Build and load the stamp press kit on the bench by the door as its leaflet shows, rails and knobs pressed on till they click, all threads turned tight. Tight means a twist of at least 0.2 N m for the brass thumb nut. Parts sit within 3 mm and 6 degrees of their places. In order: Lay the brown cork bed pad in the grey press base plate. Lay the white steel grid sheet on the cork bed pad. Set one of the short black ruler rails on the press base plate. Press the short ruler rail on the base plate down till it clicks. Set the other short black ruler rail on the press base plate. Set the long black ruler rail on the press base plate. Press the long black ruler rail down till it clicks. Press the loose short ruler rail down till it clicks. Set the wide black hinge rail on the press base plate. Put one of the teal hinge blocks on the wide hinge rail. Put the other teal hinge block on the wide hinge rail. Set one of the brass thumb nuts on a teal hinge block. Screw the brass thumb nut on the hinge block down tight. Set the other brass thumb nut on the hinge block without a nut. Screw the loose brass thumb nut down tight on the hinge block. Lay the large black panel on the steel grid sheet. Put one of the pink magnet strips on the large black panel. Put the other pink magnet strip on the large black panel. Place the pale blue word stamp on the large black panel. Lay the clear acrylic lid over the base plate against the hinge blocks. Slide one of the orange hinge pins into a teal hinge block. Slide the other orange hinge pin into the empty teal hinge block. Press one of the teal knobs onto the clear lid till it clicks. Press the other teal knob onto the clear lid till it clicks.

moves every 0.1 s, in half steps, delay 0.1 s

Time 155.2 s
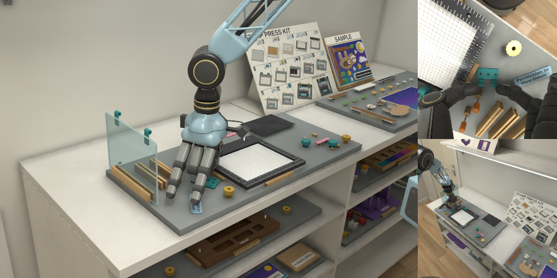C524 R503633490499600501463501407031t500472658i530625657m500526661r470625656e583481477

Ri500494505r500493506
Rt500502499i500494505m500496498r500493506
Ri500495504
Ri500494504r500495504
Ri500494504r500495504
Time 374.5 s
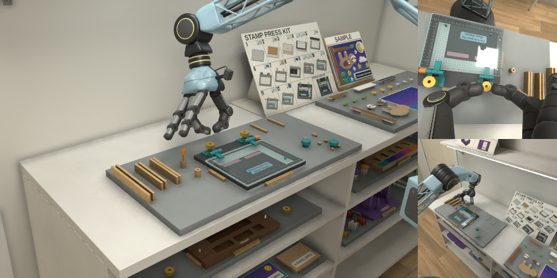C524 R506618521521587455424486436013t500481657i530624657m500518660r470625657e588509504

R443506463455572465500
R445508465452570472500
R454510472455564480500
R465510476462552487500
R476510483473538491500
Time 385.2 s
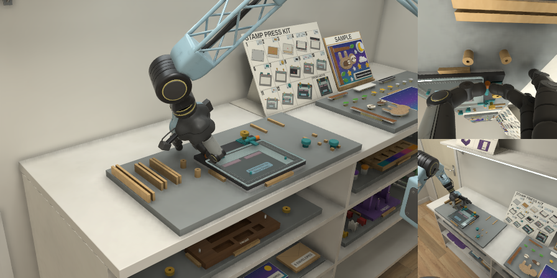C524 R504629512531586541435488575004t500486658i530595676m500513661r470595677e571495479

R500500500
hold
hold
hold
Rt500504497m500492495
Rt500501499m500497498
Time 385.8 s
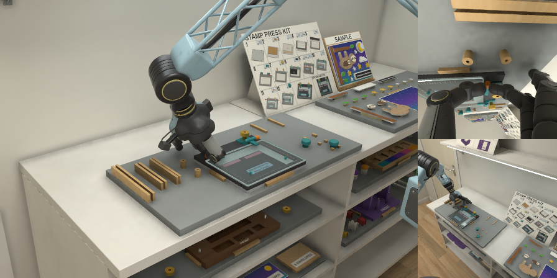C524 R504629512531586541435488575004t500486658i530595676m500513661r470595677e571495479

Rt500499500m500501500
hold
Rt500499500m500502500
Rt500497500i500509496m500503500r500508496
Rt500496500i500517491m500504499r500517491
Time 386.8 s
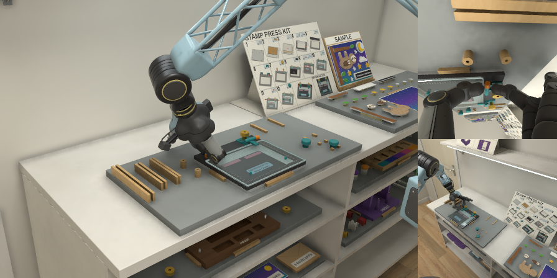C524 R504629512531586541435488575013t500481657i530619662m500517660r470619662e571495479

R502482502i500504497r500504497
R502476500
R502478498
R500486498
hold
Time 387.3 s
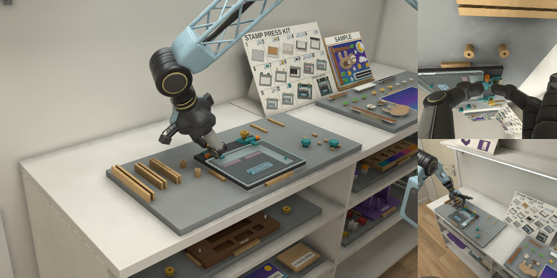C524 R505625512531586541435488575013t500481657i530625657m500518660r470625657e572493478

hold
hold
R506490503t500496501m500503500
R513480506498504502500t500492501m500507500
R535472518495510505500t500492500m500508500
R558472529491518509500
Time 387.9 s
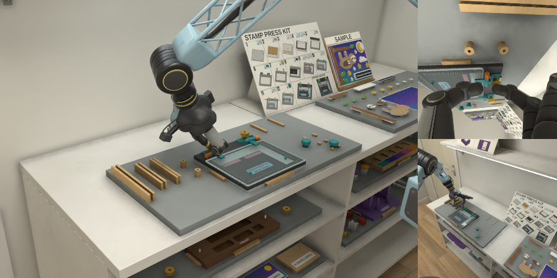C524 R505623512531586541435488575016t500480658i530625657m500519660r470625657e574491478

R588478543488526514500m500503500e586454541
R609484550484532518500e605454551
R620492557482536520500
R623498559480538521500e607454533
R623498559483538522500e587446505
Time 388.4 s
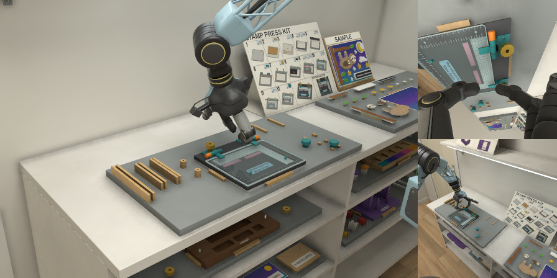C524 R527618523527593525455489589029t500473657i530625657m500526660r470625657e595480486

R627498560485538522500e570442481
R629498560487540524500e561444470
R627500558489540526500e555456475
R616508556491536525500e556470493
R603520549493530521500e561488516
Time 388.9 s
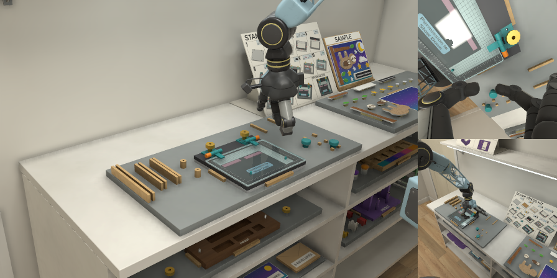C524 R558619537512599506488495599029t500473657i530625657m500526660r470625657e613467483

R577534536494522515500
R551544524497516510500
R523538509
R508528503
R500516500500500500500
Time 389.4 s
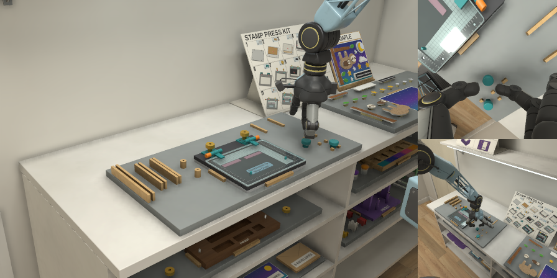C524 R575626545500600501507499600029t500473657i530625657m500526660r470625657e623468489

hold
hold
hold
hold
R500504502
R502512504
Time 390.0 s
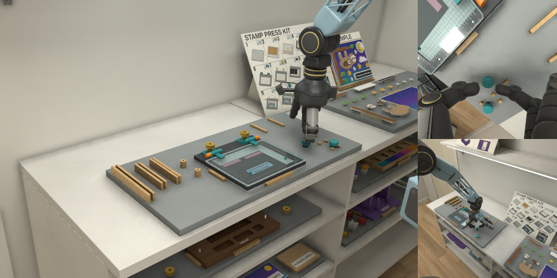C524 R575629545500600501507499600029t500473657i530625657m500526660r470625657e622469490

R502520504
R502524502
R500520500
R500512500
R500504502
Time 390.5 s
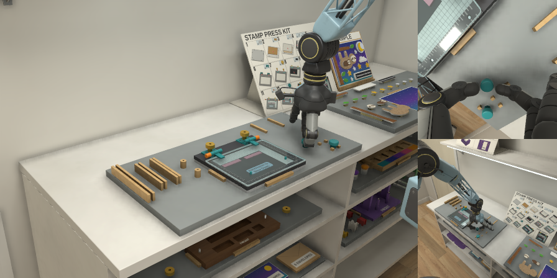C524 R576633546500600501506499600029t500473657i530625657m500526660r470625657e621471493

hold
hold
hold
R502500498t500505501m500496500
R502502498t500506501m500495500
Rt500506500m500495500
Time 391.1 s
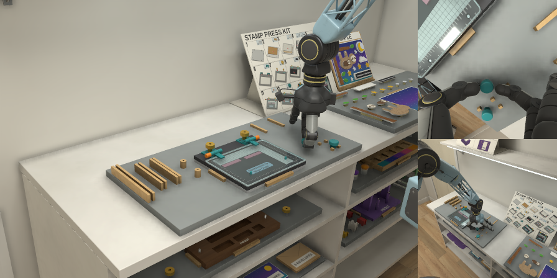C524 R576634546500600501507499600026t500474658i530625657m500524660r470625657e621472493

Rm500495500
Rt500499499m500498499r500499501
Rt500500499i500496504m500496498r500496504
Ri500493506r500493506
Rt500503499i500492507m500496498r500492506
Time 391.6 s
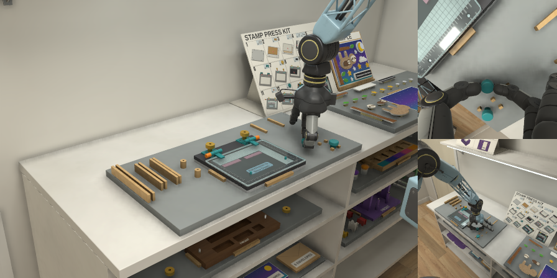C524 R576634546500600501507499600022t500476658i530623658m500521660r470623659e621472493

Ri500494505r500494505
R500498500i500497502r500493505
R500494500t500502499r500493505
R498484496500502502500i500499501r500496503
R494470489500504502500i500497502r500496503
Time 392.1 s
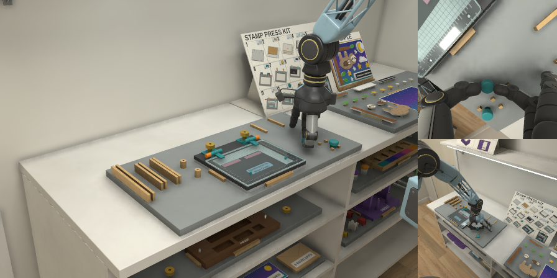C524 R576633546500600501507499600021t500477658i530614666m500521660r470612667e621472493

R484458474500506500500
R472454453500510498500i500498501r500498501
R457458433498514500500i500498501
R449466416498520500500i500497502
R444480408500522500500i500496503r500498501
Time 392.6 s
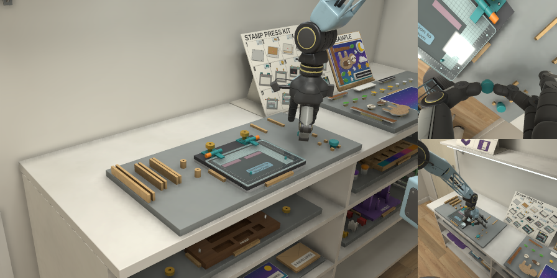C524 R569623535499600501515499599021t500477658i530611668m500521660r470609669e620465484

R442492407500522498500e459482449
R449502416498518498500
R462506436498514500500i500501499r500497501
R475510459500508500500
R485510478500504500500
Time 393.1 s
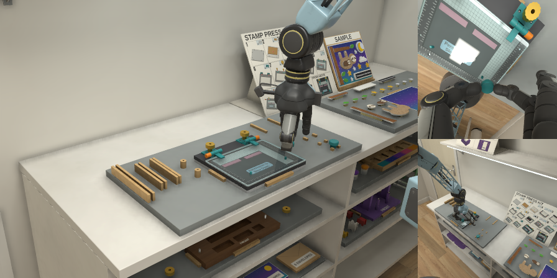C524 R557622515500600501531500595021t500477658i530608670m500521660r470606671e611460472

R495508491i500499500
hold
Ri500497502
hold
hold
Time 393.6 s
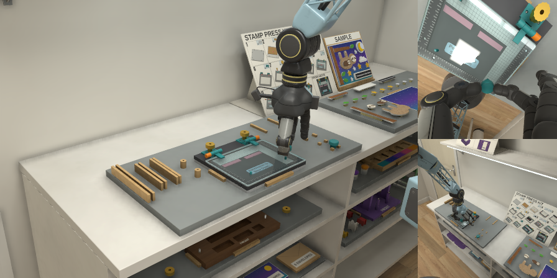C524 R556624513500600501532500595021t500477658i530607670m500521660r470605671e608461471

hold
R500504500
R502508500
R502512502
R502510502
R500506500
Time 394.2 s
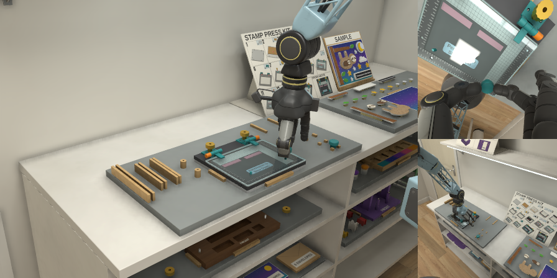C524 R556625513500600500532500595021t500477658i530606671m500521660r470605671e608461472

hold
hold
hold
R502502500
hold
R502504500
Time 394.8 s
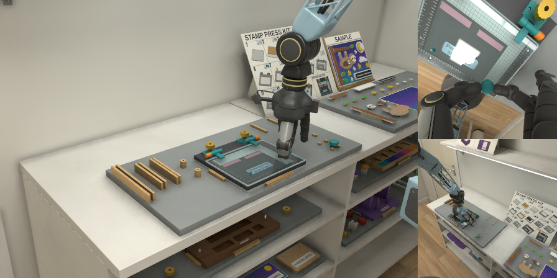C524 R556626513500600501532500595021t500477658i530606671m500521660r470605671e607462472

R500508502
R500512500
R500512500500502500500
R500508500
hold
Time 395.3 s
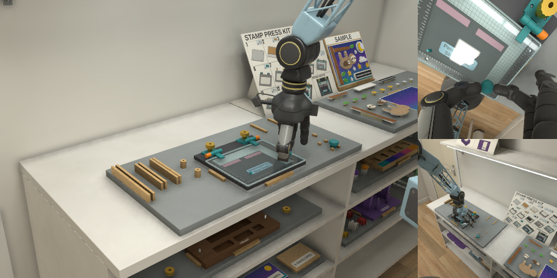C524 R556628513500600501532500595021t500477658i530606671m500521660r470605671e606463473

hold
R500500500
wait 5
R502498500t500501500m500498500
R502496500t500501500m500499500
R500494500t500499500m500501500
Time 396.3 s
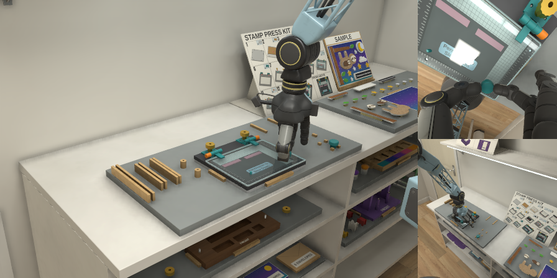C524 R556628513500600501533500595022t500476658i530606671m500521660r470605671e606463473

R500494500
R500492500t500498499m500501499
R500490500m500501500
R500484500t500498500i500506496m500502500r500507496
R500482500i500512491m500502500r500512493
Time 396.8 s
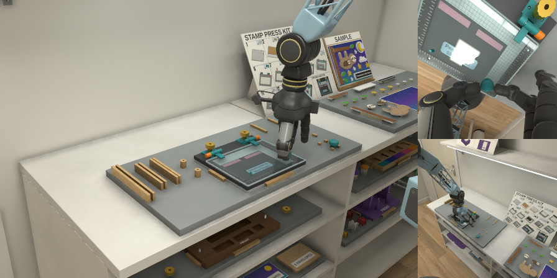C524 R556626513500600501533500595025t500475657i530606671m500523660r470605671e607462472

R500486500i500514490r500515490
R500494500t500499500i500513490m500501500r500512491
Rr500508493
Ri500505496r500505495
Rr500503497
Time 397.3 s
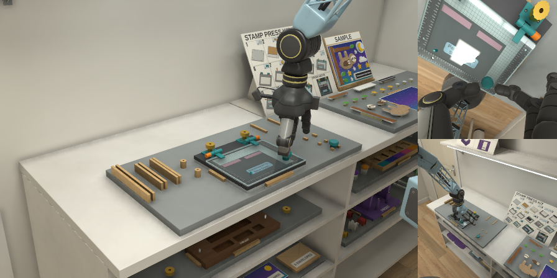C524 R556624513500600501533500595027t500474657i530622660m500524660r470621660e608461471

R504498501500498500500t500498500m500501500
R509492507500496500500i500500499
R525488519500490500500
R543486535500484500500i500501499r500501500
R565490550500476500500t500500501
